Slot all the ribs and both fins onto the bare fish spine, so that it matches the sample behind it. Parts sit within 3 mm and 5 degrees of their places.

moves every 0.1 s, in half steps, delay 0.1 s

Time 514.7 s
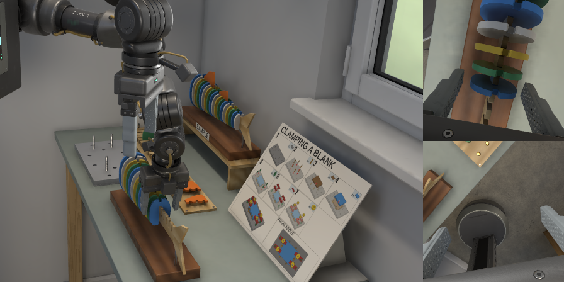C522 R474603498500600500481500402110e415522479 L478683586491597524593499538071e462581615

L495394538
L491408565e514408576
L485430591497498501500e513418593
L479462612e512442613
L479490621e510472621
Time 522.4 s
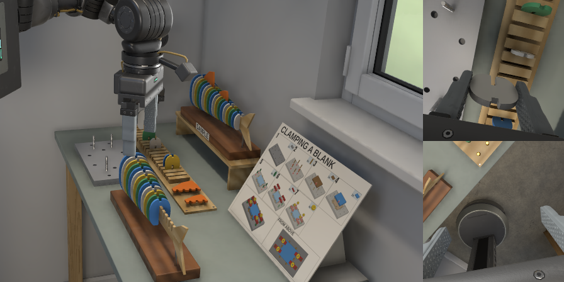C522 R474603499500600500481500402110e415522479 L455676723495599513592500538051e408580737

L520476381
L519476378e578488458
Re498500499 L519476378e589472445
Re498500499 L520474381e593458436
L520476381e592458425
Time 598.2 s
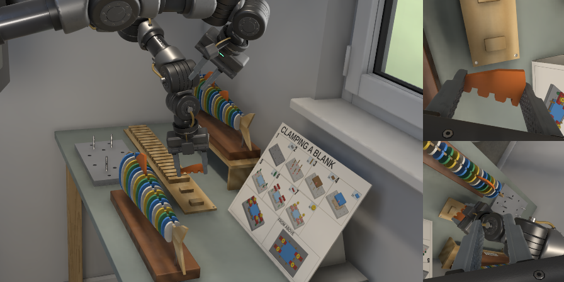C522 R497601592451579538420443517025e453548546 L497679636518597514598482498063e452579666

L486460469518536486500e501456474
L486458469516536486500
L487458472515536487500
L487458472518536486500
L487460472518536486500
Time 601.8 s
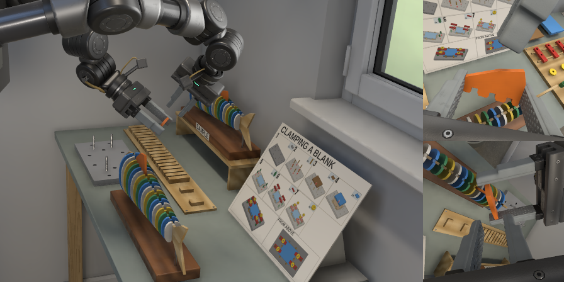C522 R484620594452579538419443516025e455548534 L480631595580557483480500402063e443539636

R478534505
R483526503
R488516503
hold
hold
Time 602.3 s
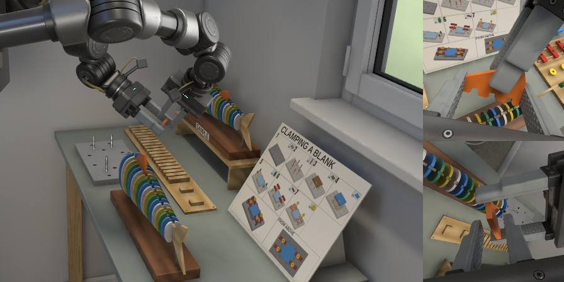C522 R479628595453580538419444517025e456551530 L480631595580557483480500402063e443539636

R500500500
R500500500500498500474
hold
hold
hold
hold
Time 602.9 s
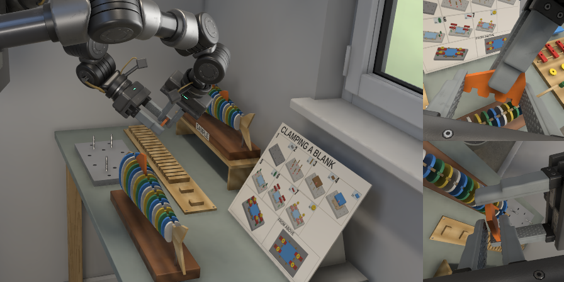C522 R479628595453580537419444516016e456551530 L480631595580557483480500402063e443539636

hold
L500500500500502500521
hold
hold
hold
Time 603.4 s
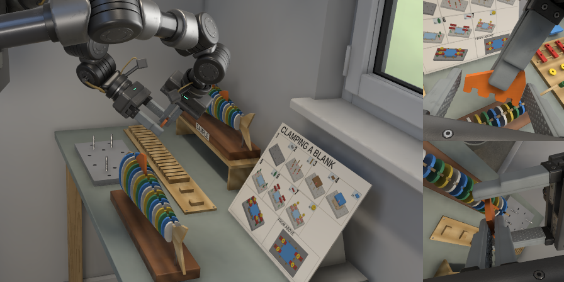C522 R479628595453580538419444516005e456551530 L480631595580557483479500402083e444540636

hold
hold
R503494499 L493494501
R510484498 L482488505
R520468496 L472480511497496501500
R528456493 L466478519495490502500
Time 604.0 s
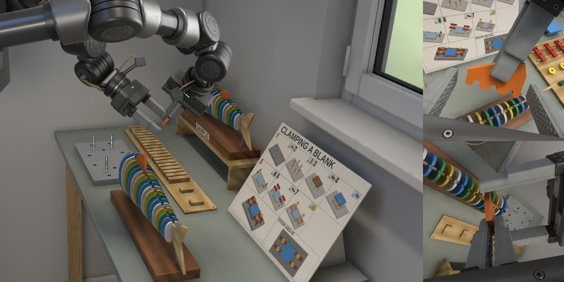C522 R480626595453580538419444516005e456551531 L478630596580557483479500402084e443538635

R528460493501498498500 L466480533491480505500
R518480495501494494500 L475488543488472506500e475472464
R506512496502488487500 L482496551483466507500
R494542499502482481500 L485498553483462507500
R487566500503478475500 L485500553483462507500
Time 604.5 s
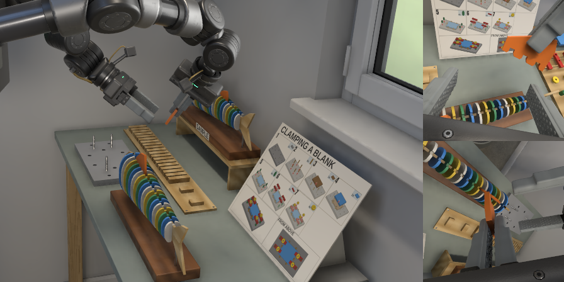C522 R484622594455582536415449511005e455547534 L471627605580559493499489401084e438532629

R482576500502474472500 L485498553483462507500
R480578499501472470500 L485500555483462507500
R479578501501472470500 L485500555481462506500
R481578502504472469500 L485500555481464506500
R482578500503472470500 L484500552483464507500
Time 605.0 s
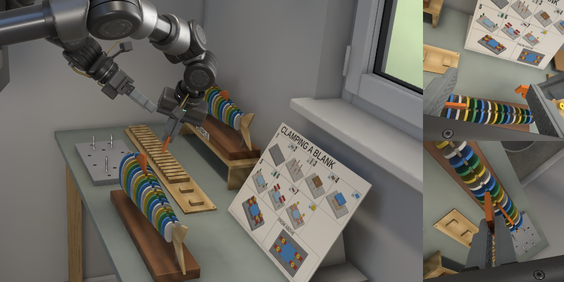C522 R480640594468590529405470490005e456549532 L468627618576564508530475408084e436529629

R484578501503472470500e508530493 L484500552483462507500
R483576503503474470500e511542492 L482502551482462509500
R484568501502476472500e509538495 L482500551482464509500
R486558502500478478500e506530496 L484500552483464507500
R488542501500484482500e505528498 L481500553483462507500
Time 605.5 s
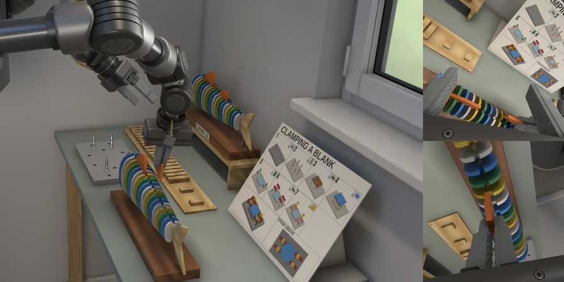C522 R476658594484595526405493468005e458556530 L464627630568571520558466426084e436525637

R492528503501490489500e504524495 L481502553481462506500
R496516500501494494500e503514495 L482500551480462508500
Re502510496 L482500551482464509500
L482500551482464509500
L482500551483462507500e489484564
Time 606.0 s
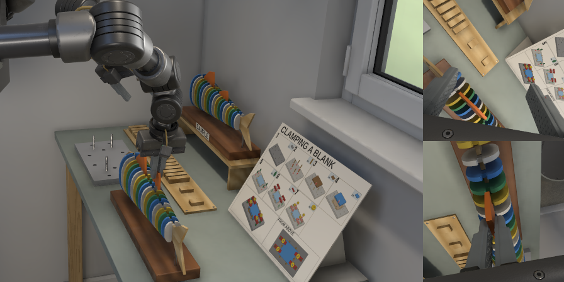C522 R475664595489596525408500461005e459561529 L459627643555578528579461453084e436522650

L480500550483462507500e486486565
L481500549483462507500e486488571
L479500548481464506500e484492579
L481500549481464506500e481494580
L480500550482464509500
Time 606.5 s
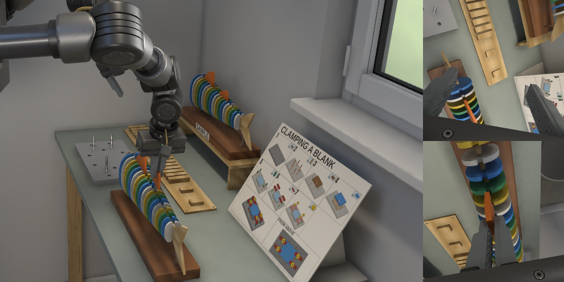C522 R475664595489596525408500461005e459562529 L455627655541586531591461486084e433519667

L481500549482462509500e481512595
L481500549480462508500e478524600
L482500547481462506500e473520596
L482500547483464507500
L481500544483466507500
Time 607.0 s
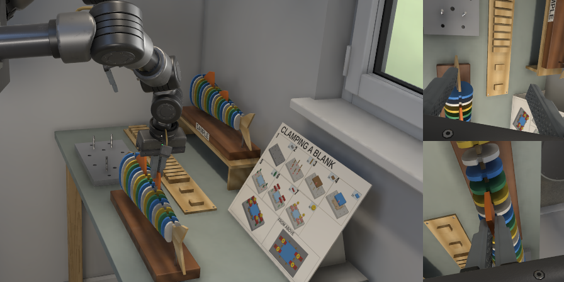C522 R475663595489596525408500462005e459562529 L451627665528592528593467518084e427521690

L483500540486468506500
L485498535487472505500e470526570
L490500526489478504500e479530557
L494500517494486504500e485522540
L497500510496492503500e492508516
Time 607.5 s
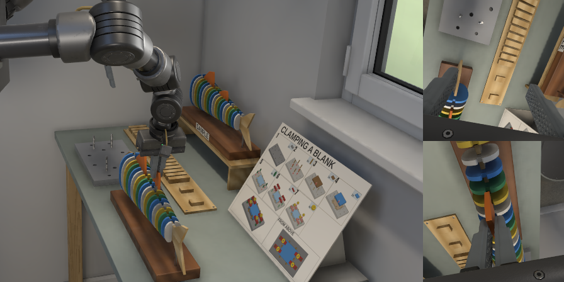C522 R475663595489596525408500462005e459561529 L446627675516596521586475545084e419526707

Le496502505
hold
hold
hold
R500512500
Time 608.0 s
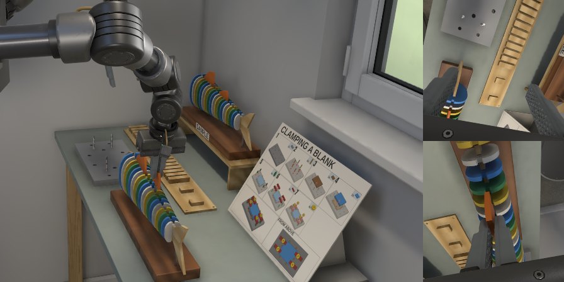C522 R475664595489596525408500461005e459562529 L446627675515597521585477548084e418527709

R500524500
R501536498
R503536499
R500532500
R499524502
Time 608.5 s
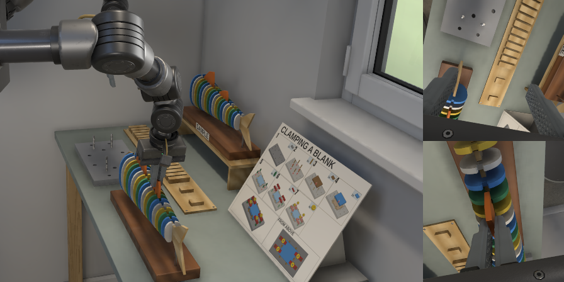C522 R475670595489596525408500462005e459566530 L446627676515597521585477548084e418527709

R500514500
hold
hold
hold
R500500500500500500521
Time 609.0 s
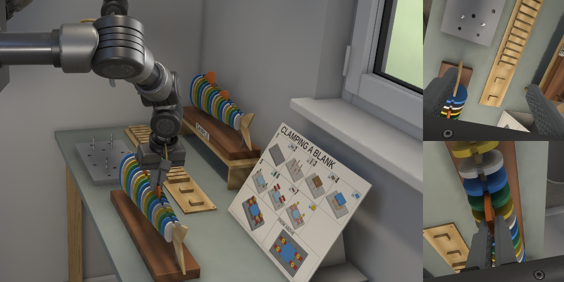C522 R475672595489596525408500461005e459568531 L446627676515597521585477548084e418527709

hold
hold
hold
R498500499
hold
R500492500500500500524
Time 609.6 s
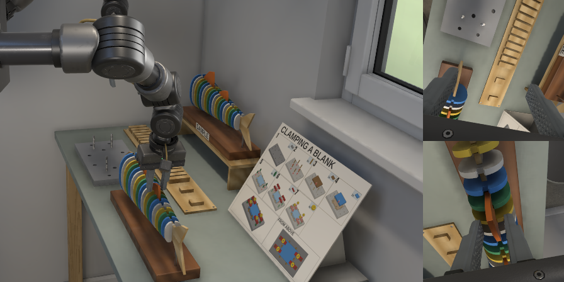C522 R475672595489596525408500461026e459568531 L446627676515597521585477548084e418527709

R500478500
R501464498
R497454496
R494448481
R486448455496498498500
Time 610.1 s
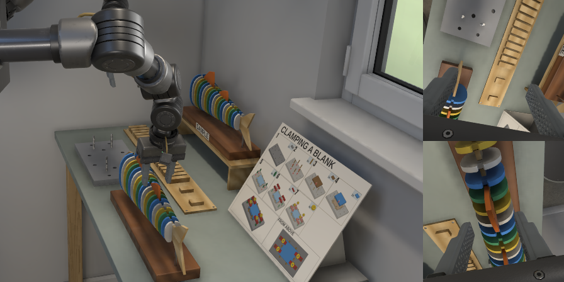C522 R475667594489596525408500461050e459564529 L446627676515597521585477548084e418527709

R481450424495496497500
R475450401493494497500
R471452390493492497500e480452404
R470454388493492497500e476460404
R470456388493492497500
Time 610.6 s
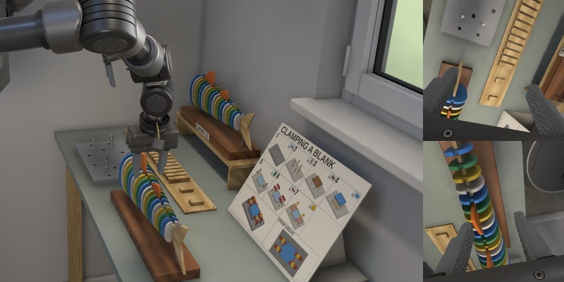C522 R471656579491597522409501459050e456552513 L446627676515597521585477548084e418527709

R471458390490492497500
R472462397490492497500e466476415
R476468413492494498500e469488423
R481476433496496498500
R489484455496496498500
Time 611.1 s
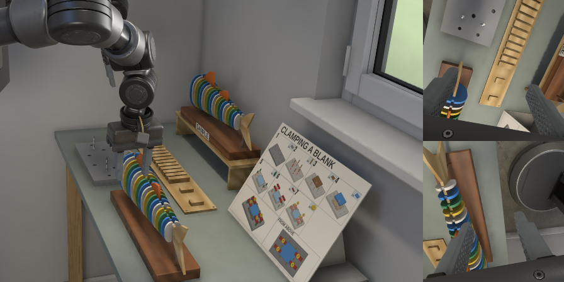C522 R464645552493599515412501453050e448545491 L446627676515597521585477548084e418527709

R494492475
R498496490
hold
hold
hold
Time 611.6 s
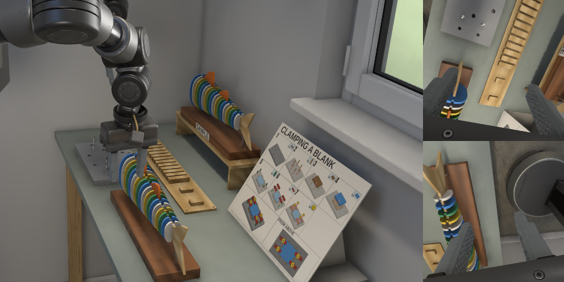C522 R462643545494599513413501451050e445543486 L446627676515597521585477548084e418527709

hold
hold
hold
hold
hold
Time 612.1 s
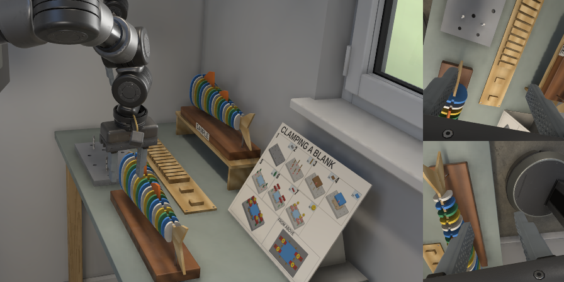C522 R462643545494599513413501451050e446543486 L446627676515597521585477548084e418527709

hold
R500500500
hold
hold
hold
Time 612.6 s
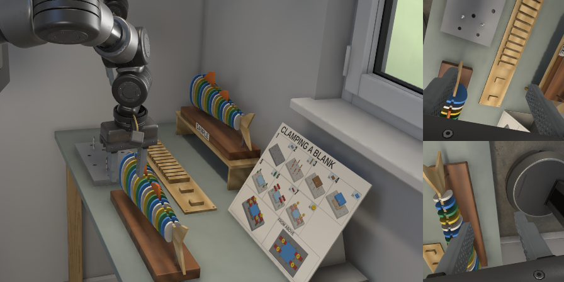C522 R462643545494599513413501451050e446543486 L446627676515597521585477548084e418527709

done
